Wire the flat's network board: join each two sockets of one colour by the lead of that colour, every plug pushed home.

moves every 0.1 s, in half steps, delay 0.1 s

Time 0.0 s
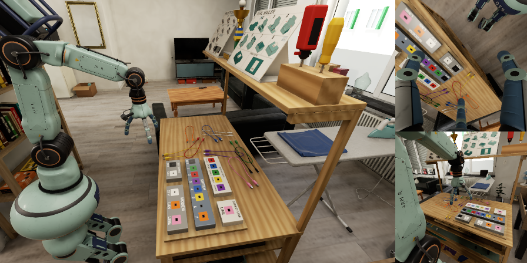C530 R445611435500600500449500586142t500418647i571541647m429541647e363523414

hold
R500492500
R502476501e500480500
R502462501e502460500
R505456503501500498500e502448500
R504472501500500500500e504454499
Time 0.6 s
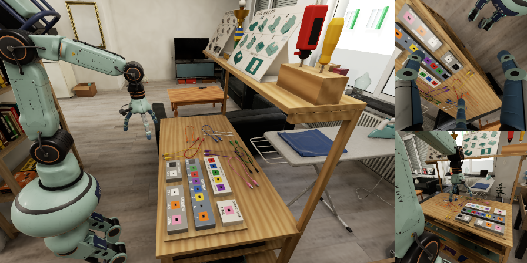C530 R446602436502600500449500586142t500418647i571541647m429541647e363516414

R498486499e504472501
R493500497499500502500
hold
hold
hold
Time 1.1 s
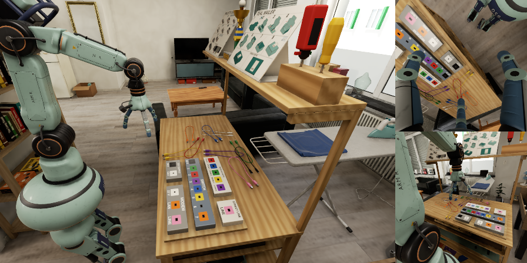C530 R444602435500600500449500586142t500418647i571541647m429541647e364512414

hold
B503500496
B509501484
B518502467
B527503452
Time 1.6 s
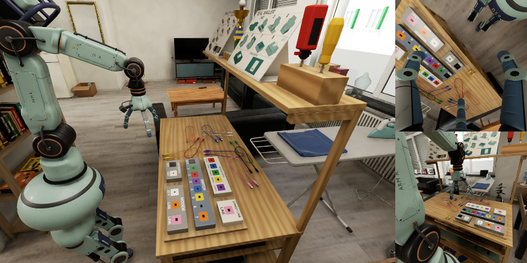C530 R448602433501600500453500588142t500418647i571541647m429541647e367512416

B535504441
B539504434
B539503432
B536503436
B530503446
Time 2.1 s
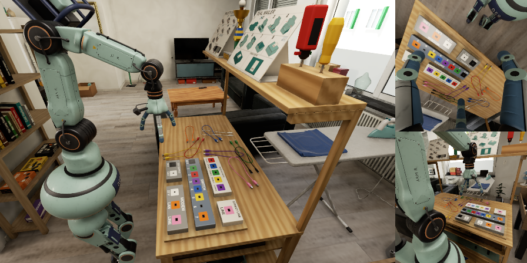C530 R470602422500600500477500597142t500418647i571541647m429541647e385512425

B523502459
B514501475
B505501491
hold
hold
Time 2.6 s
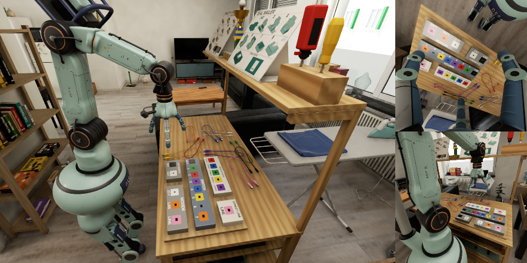C530 R475602418500600500484500599142t500418647i571541647m429541647e391512427

hold
hold
hold
hold
R514514505499508502500t500502500i498499500m502499500
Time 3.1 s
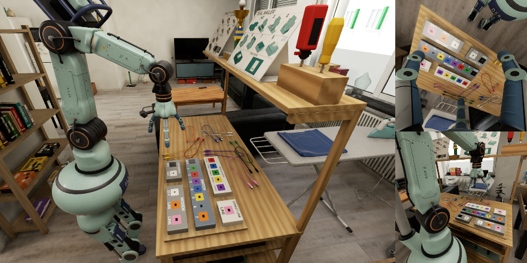C530 R474602418500600500483500599142t500418647i571541647m429541647e391512427

R531528509496520507500t500512500i490494500m510494500
R546540512492530508500i490494500m510494500
R555544514489540507500t500510499i491495499m509495499
R557546515486548503500t500507499i491495499m509495499
R559544515483554498500t500506500i490495500m510495500
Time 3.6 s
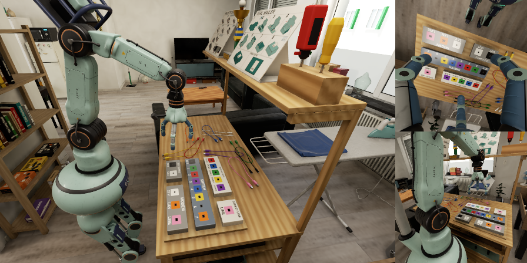C530 R486612421493599492514509599117t500433646i557533647m443533647e410515427

R557540515482556494500t500505500i489494500m511494500
R555536516482556492500t500506500i489494500m511494500
R553532516483556488500t500507500i490494500m510494500
R553528516484556483500t500508500i490494500m510494500
R551524515485556479500t500509500i490494500m510494500
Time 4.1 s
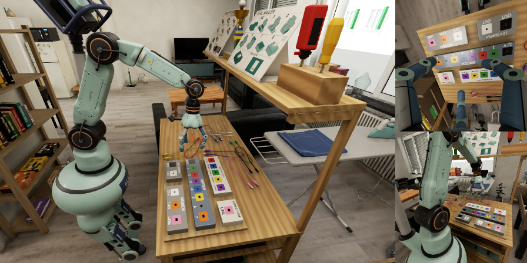C530 R501622425494598479563520575087t500443646i542524647m458524647e426522430

R548522513485558479500t500509500i490494500m510494500
R548520513486556476500t500509500i490494500m510494500
R549518515488554474500t500511500i490494500m510494500
R548514513491554471500t500512500i490494500m510494500
R546514514491554471500t500512500i490494500m510494500
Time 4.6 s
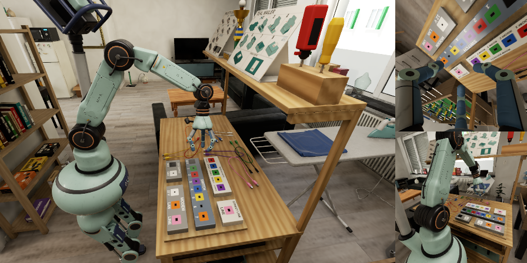C530 R515627429503595469595508531053t500459647i527516647m473516647e436528435

R546514512493554471500t500512500i496497500m505497500
R546514512495554468500t500512500i496497500m504497500
R546514514496554466500i499500500m501500500
R546516514498552466500t500508497i485492494m514492494
R546514512498552466500t500504500i498499500m501499500
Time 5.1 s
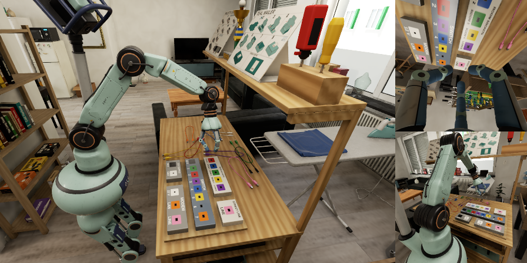C530 R528631432512591461596480482029t500475646i519511646m481511646e444534439

R546514514500552465500t500511496i487492494m513492494
R546514514502550463500t500500501i506503502m495503502
R546514512504548462500m495503502
R546516512505548462500
R546516514507548459500
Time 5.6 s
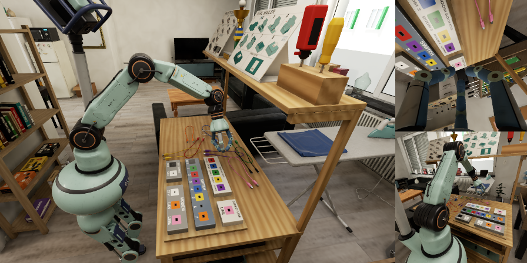C530 R541635436522587455566453441027t500477646i519511646m482510646e451541443

R549516515509548459500t500500501i501501501
R548516513509546461500
R550518513511546460500
R552522512513546458500
R550530513515544458500
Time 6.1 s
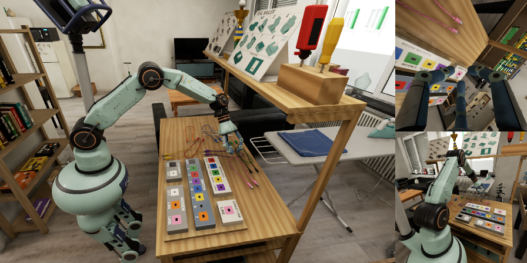C530 R554640439533581451513445418029t500477647i520512647m481511646e458551447

R548540511515544459500
R547552508515544459500
R546564506516544461500
R542574503515538466500
R533580499512530473500
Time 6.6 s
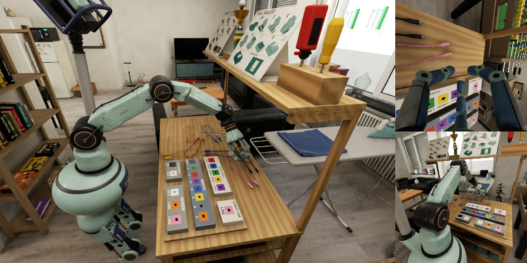C530 R567655441540575448462462416029t500477647i520512647m481511646e467568451

R521576495507518484500
R515566494
R509548496500500500500
R505532497
R501518498
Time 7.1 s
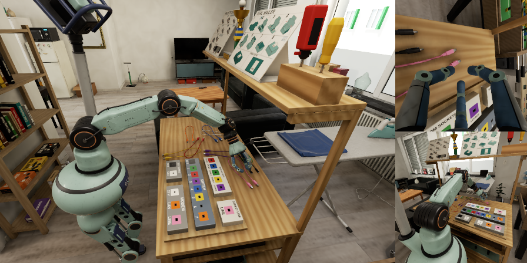C530 R571670440541574447453467418029t500477647i520512647m481511646e472581451

R500512498
hold
hold
hold
R505512495496502499500
R510524489493504496500
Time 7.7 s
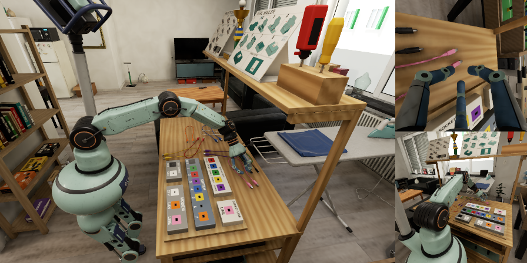C530 R571672440541574446453467418029t500477647i520512647m481511646e473584451

R513536485490504494500
R514538480488504493500
R515540478490504494500
R516538480493504496500
R511530485
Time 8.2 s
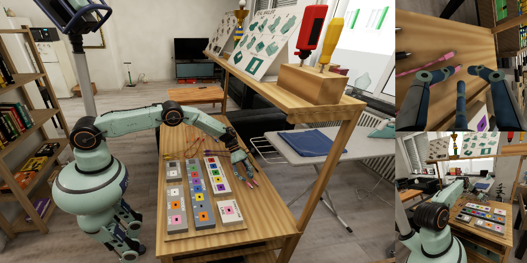C530 R575681435542567439448462423029t500477647i520511647m481511646e475599451

R508522490
R505508495
R501504498
hold
hold
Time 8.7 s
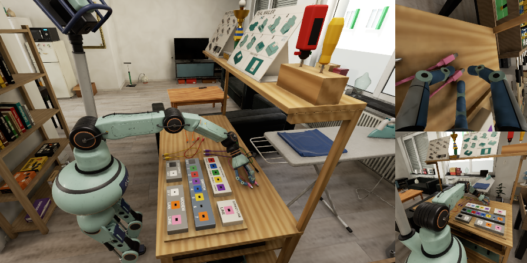C530 R576685433542566438447462424029t500477647i520511647m481511646e476603451

hold
R500502498500498498500
R500508498
R500508500
R500508500
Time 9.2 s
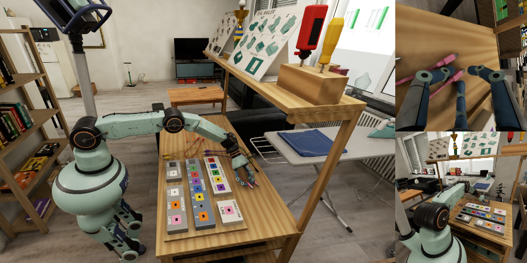C530 R576687433543566438448462424029t500477647i520511647m481511646e476603451

R501508498
R501510494
R499512496
R500500500t500499500
R498498500
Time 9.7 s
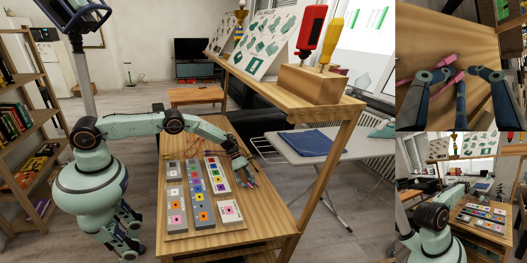C530 R576688432543566438448462424029t500478646i520511647m481511646e476604450

R500498500500500500500
R500500500
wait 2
R500504500i499499500m501500500
R500508498t500504499i495497498m505497498
Rt500505498i493496497m507496497
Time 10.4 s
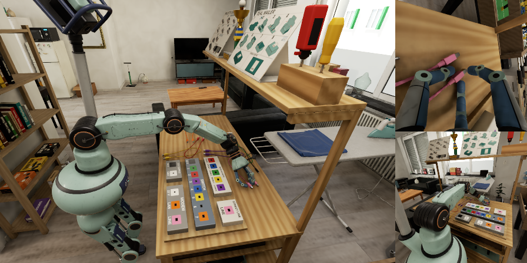C530 R576688432543565438447463424026t500479646i518511646m482511646e476604450

R498506499i493496497
Rt500502499
R500502500t500501500
Rt500499501i501501501m499500501
Rm499501501
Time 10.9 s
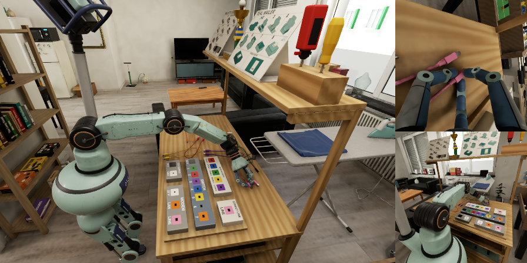C530 R576689432543565438447462424014t500484644i512507644m487508644e476604450

hold
Rt500499501
Rt500500501i499499500m501499500
Rm502499500
Rt500501500i498498499m503498499
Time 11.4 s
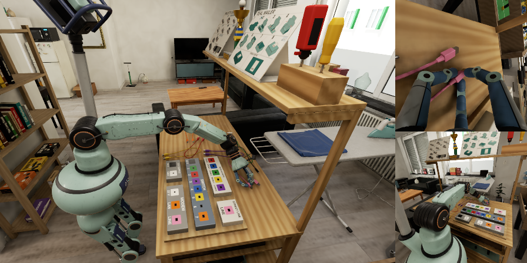C530 R576688432543565438448462424014t500484645i512507645m487508645e476604450

R500500500t500502500i497498499m504498499
R500494500m503498499
R500486500m501498500
R500476500t500501500i501501501m499499500
R500470500i501501501
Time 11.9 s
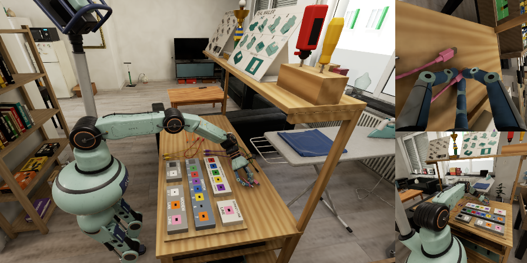C530 R576686432543565438448462424011t500484645i510506644m488508645e476601450

R500476500m500498500
R500488500m501498500
hold
Rt500502499
Rm502499499
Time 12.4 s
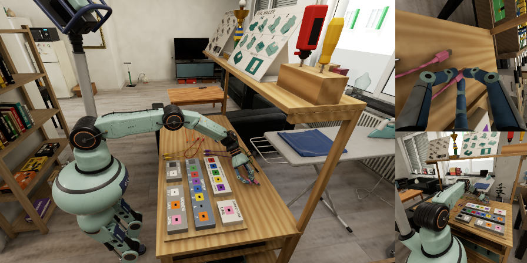C530 R576682432543565438448462424012t500484646i511506645m487507646e475599450

hold
R500498498t500503499i498499499m503497498
R498482499t500505498i495497498m506495497
R495462495502502500500t500505498
R488442482510508506500t500505498i496498498
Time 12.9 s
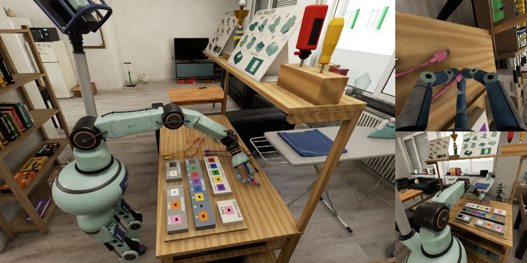C530 R575677431542566438447463424008t500486645i507504643m489507645e475594450

R480434466517516512500t500506497i497498498m507494496
R469436448528524522500t500508497i496497498m509493495
R460446433539528528500t500509496i494497497m511491493
R457456430548528530500t500510495i493496496m512490492
R457470432552524529500t500512494i492496495m514489490
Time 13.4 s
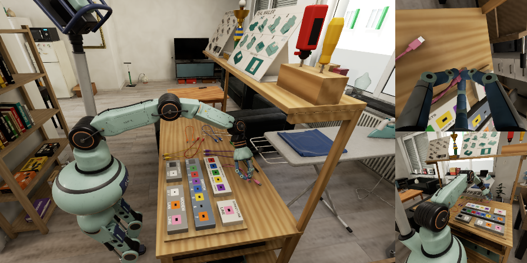C530 R566664418516587454438473427006t500487645i505503642m489507645e474579437

R457480432557518524500t500513493i491495494m516487488
R459486431560514519500i492495495
R457490428563514516500
R456498426562512512500i493496496
R454502425557512505500
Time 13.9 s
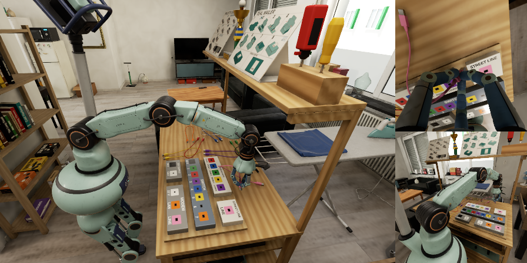C530 R554661400497600506430502428004t500487645i504503642m490507645e473576411

R454506426550512503500
R458510436533512502500i494496496m516486488
R465514448517510504500t500508496i500499500m510489492
R476514467507506504500m510488492
R485516479501504504500
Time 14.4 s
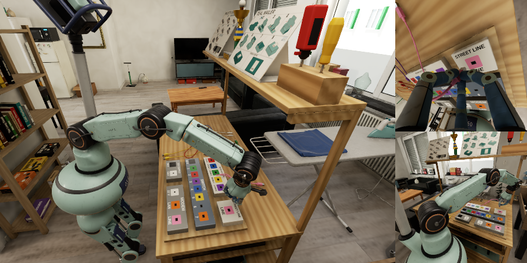C530 R544663386496595532424518438005t500487645i505503642m489507645e469577395

R491512488i499500500
R497506495500502502500
R500502498
hold
Rt500510495m510488492
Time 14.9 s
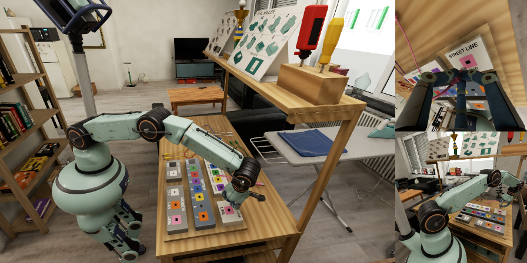C530 R543665384495594532422517439005t500487645i505503642m489507645e469578394

hold
Ri500500501m510487491
R498504500500500498500
R496508499499498496500
R496510499501498494500
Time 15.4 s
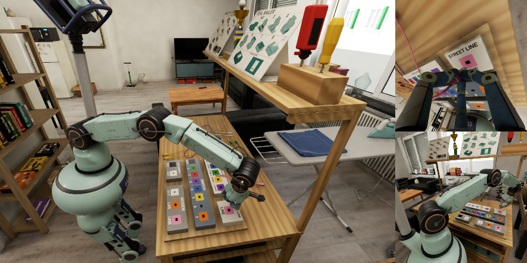C530 R543666384496595532423518439006t500487645i506504644m489507645e469577394

R496512499
R496512499501500496500
R498510499499498496500
R496510499499498496500
R498510500
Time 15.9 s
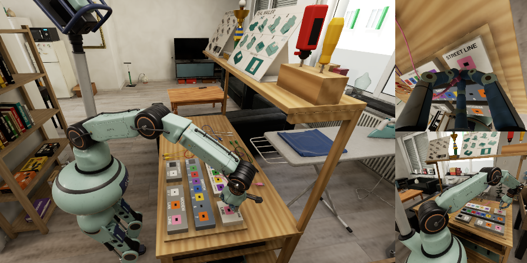C530 R542669383500595532424521438006t500487645i506504644m489507645e468575394

R498510500
R500512500500500498500
R500512500
R500510500
R500510500i500500499
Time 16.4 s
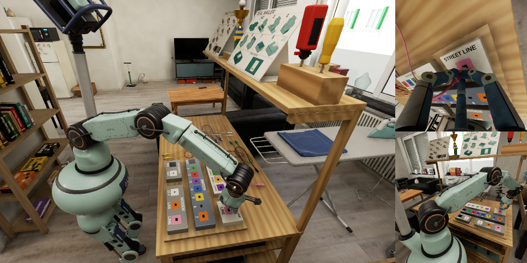C530 R542672384501595532425522438006t500487645i506504644m489507645e468575394

R500508500
R500508500
R500508500
R500506500t499511494i500500501
R500506500
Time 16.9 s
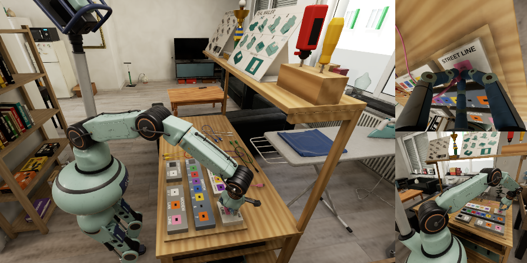C530 R542674383501595532425522438006t500487645i507504643m489507645e468577394

R500508500
R500508500t499511494i498499499m511486491
R500500500t499512494i495497497m513485490
Ri490494492m513487490
Rt499512494i493496495m512486490
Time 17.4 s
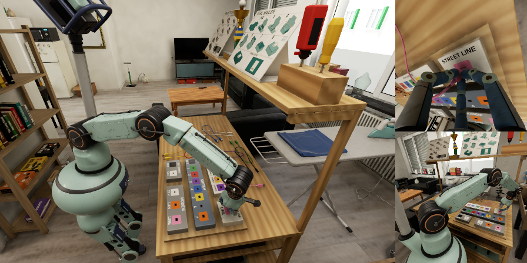C530 R542674384501595532425522438006t500487645i506504643m489506645e468577394

Rt499512494i495497497m513486490
hold
Rt499513493i497498499
Rt499511495i501500501m511487492
R500502500t499514492i496497498m515485488
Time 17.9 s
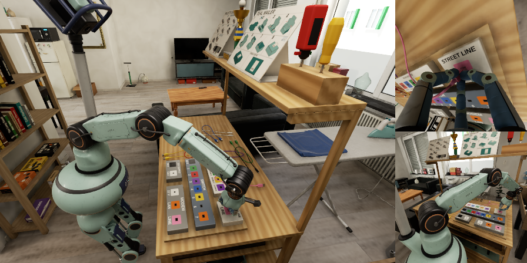C530 R542674384501595532425522438005t500487645i505503642m489506645e468577394

R501506498t499519489i489494493m521482482
R501508498t499521487i486492490m523480479
R501508496498500500500t499522486i486492490m525480478
R503506493496500501500t499522486m525480477
R502506491496500499500t499522486i488493491
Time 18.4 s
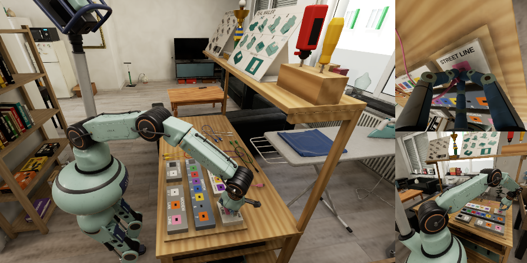C530 R542675383500595531425521437003t500487644i503502641m489506645e469577394

R502508491t499522486
Rt499522486i489494492m524480478
R503508495498502500500t499522486i490494493
Rt499522486i491494493
R501506498498500500500t499522486
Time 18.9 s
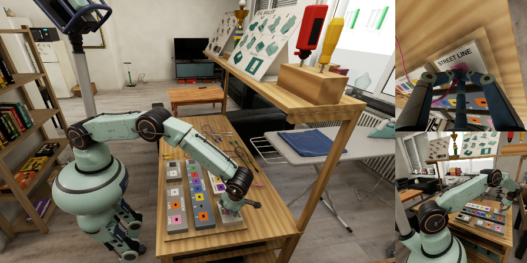C530 R542676382501595530424520438003t500488644i502502641m489506645e469578394

Rt499522486i492495494
Rt499522486
Rt498522486
Rt498522486i493495495
R501508496t498525483i490494492m529477471
R501512498t498526482i489493492m530477470
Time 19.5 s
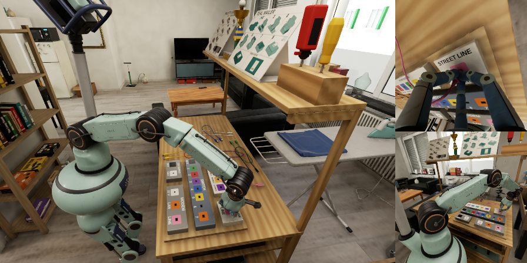C530 R542676382500595530425520437002t500488644i502502641m489506645e469578394

R501516498t498526482m529477471
R501518498t498524484m528477473
R501518498t498524484i490494493m528477472
R502518500t498524484
R502518500t500522486i481489482m529484476
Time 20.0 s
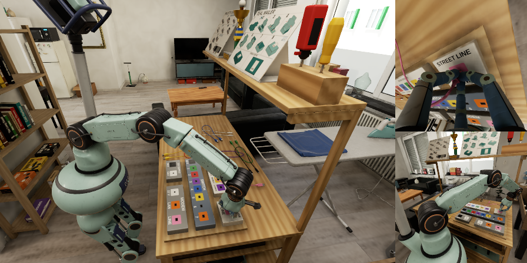C530 R542677382501595530425520437002t500488644i502502641m489506644e469579393

R502520500
R502516500
R500516500
R500518500
R500520500
R500520500
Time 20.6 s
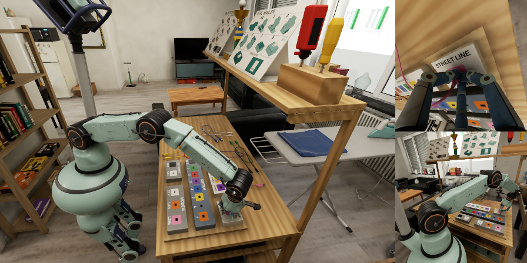C530 R542678382501596530425520438001t500488644i501501640m490507644e469579393

R500520500
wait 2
R502506500t500514492i489493491m518488487
R500510502t500502499i498499499m503498499
R500508502t500498500i501501500m498500500
R498502500t500496500i504502500m497501500
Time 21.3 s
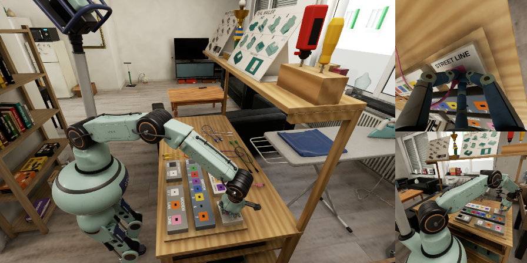C530 R542678382501596529424520438003t500487644i501501639m489508645e469579393

R500492500t500494500i510505502m495502500
R500478502t500492501i514508505m493503501
R501464506499500496500t500494502i513507506m494502502
R504454509499498494500t500497502i509505505
R511446520501492487500i506503503
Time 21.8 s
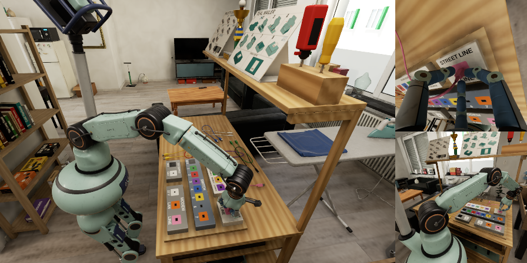C530 R542671383503596529425521437025t500478646i516510645m482511646e467573395

R519444530506484480500m499500501
R522454534512474471500
R522470534516468463500m499500500
R522478532517468457500
R521484530514470456500t500499500
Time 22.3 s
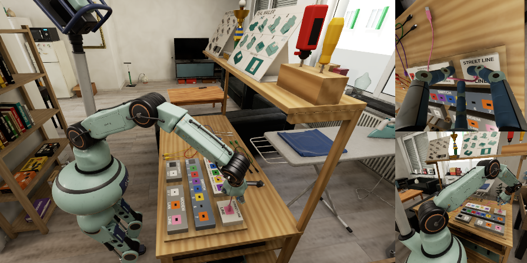C530 R549660392521588542452547426029t500478646i519511646m480512647e464564396

R521488528508472457500
R519494528504474456500
R518496527502478456500
R518498527498480455500
R518500527492482457500
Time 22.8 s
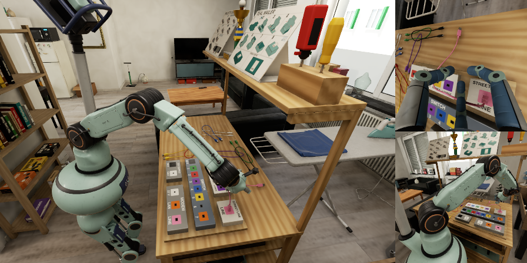C530 R555657400544574552492561421029t500477646i519511646m480511646e462561396

R517500527489484460500
R517500527485486460500
R518502527481488461500
R518504527477488464500
R518506527476488467500
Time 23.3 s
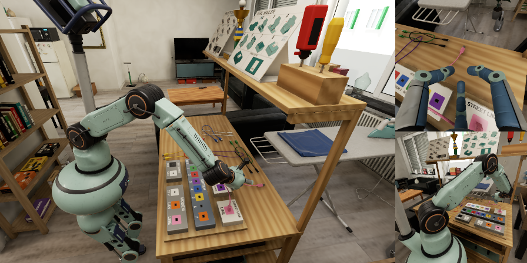C530 R560657407562562548523545414029t500477646i519511646m480511646e462558400

R518506527472490469500
R518508527468490470500
R519508528465490473500
R519512528464490476500
R521514528462490478500
